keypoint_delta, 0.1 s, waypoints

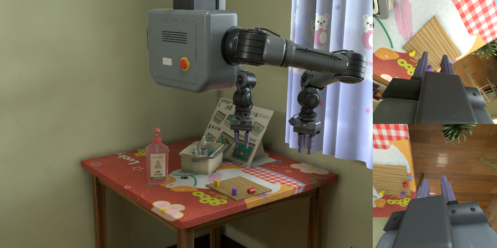R 479 602 1987, 0 100 0, 76 0 -65, 29. L 242 637 2173, 0 100 0, 96 0 -27, 32. Base. Camera 815, 0 24 97, 100 0 0

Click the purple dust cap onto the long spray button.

R501501501499499501499500500 L501500499499501502499501501 B500500499
